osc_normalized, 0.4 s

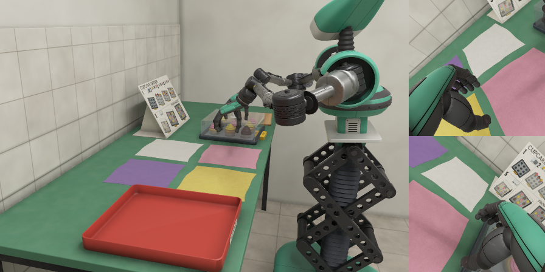R 467 -107 153, 1 7 -100, 100 8 1, 79, tips 15 1 124, 21 93 126, 4 98 125, -12 98 121, -27 93 108. L 463 105 156, 1 -6 -100, -100 9 -1, 56, tips 15 -11 124, 21 -82 126, 4 -83 125, -12 -84 122, -28 -86 109. Base. Camera 205 1543 585, 23 -92 -30, -97 -25 2

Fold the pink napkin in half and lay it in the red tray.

[-0.003, 0.038, -0.257, -0.002, -0.005, 0.000, -0.25, 0.001, 0.028, 0.002, -0.001, -0.037, 0.001, 0.000, -0.047, 0.000, 0.000, -0.047, 0.000, 0.000, -0.015, 0.003, 0.007, 0.007, -0.256, -0.001, -0.006, 0.000, -0.18, 0.000, 0.000, 0.000, 0.000, 0.000, 0.000, 0.000, 0.000, 0.000, 0.000, 0.000, 0.000, 0.000, 0.000, 0.000, 0.000, 0.000, 0.000]
